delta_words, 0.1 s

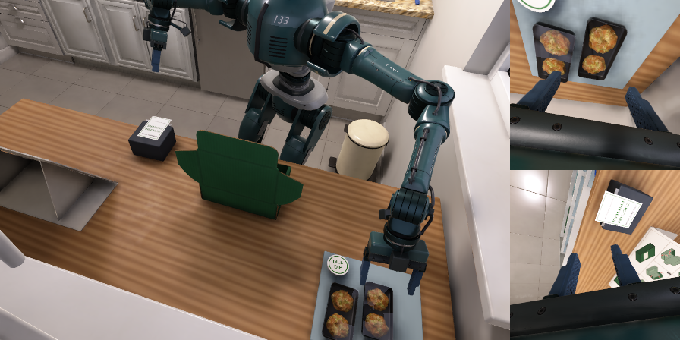R -322 565 960, -25 94 -24, 28 -17 -94, 45. L 320 696 275, 0 92 -38, 96 -10 -24, 92. Base. Camera 1621, 2 75 66, 100 -3 0

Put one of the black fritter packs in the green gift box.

R tipaway 0 L left 1 down 26 near 6 tipaway 0
